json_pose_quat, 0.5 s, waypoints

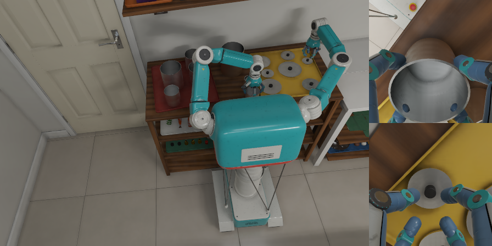R 581 -475 67, 0 0 -100, 1 100 0, 35, tips 0 -24 123, 24 0 123, 0 24 123, -24 0 123. L 314 -53 75, -1 0 -100, 8 100 0, 71, tips 0 40 122, 42 0 123, 0 -44 123, -43 0 123. Base. Camera -740 289 1267, 60 5 -80, -6 -99 -11
{"right": {"position": [0.581, -0.475, 0.067], "rotation": [0.002, -0.004, -1.000, 0.002], "gripper": 0.035, "thumb": [0.000, -0.024, 0.123], "index": [0.024, 0.000, 0.123], "middle": [0.000, 0.024, 0.123], "ring": [-0.024, 0.000, 0.123]}, "left": {"position": [0.314, -0.053, 0.075], "rotation": [0.004, -0.041, -0.999, 0.000], "gripper": 0.071, "thumb": [0.000, 0.040, 0.122], "index": [0.042, 0.000, 0.123], "middle": [0.000, -0.044, 0.123], "ring": [-0.043, 0.000, 0.123]}, "base": [0.000, 0.000, 0.000]}

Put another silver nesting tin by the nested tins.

{"right": {"position": [0.581, -0.476, 0.029], "rotation": [0.002, -0.004, -1.000, 0.003], "gripper": 0.019, "thumb": [0.000, -0.016, 0.123], "index": [0.016, 0.000, 0.123], "middle": [0.000, 0.016, 0.123], "ring": [-0.016, 0.000, 0.123]}, "left": {"position": [0.314, -0.052, 0.073], "rotation": [0.004, -0.041, -0.999, -0.001], "gripper": 0.076, "thumb": [0.000, 0.043, 0.122], "index": [0.045, 0.000, 0.123], "middle": [0.000, -0.047, 0.123], "ring": [-0.046, 0.000, 0.123]}}
